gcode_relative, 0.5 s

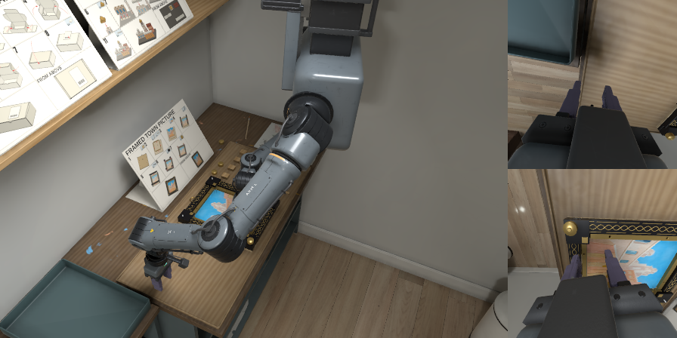R 221 57 93, 0 0 -100, 100 -9 0, 46. L 451 364 104, 0 0 -100, -30 -95 0, 42. Base. Camera 62 1143 1370, 9 -73 -68, -99 -14 2

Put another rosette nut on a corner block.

T1 G91 G1 X43.6 Y-96.1 Z0.1 A-0.1 B0.0 C-20.8 S45.8
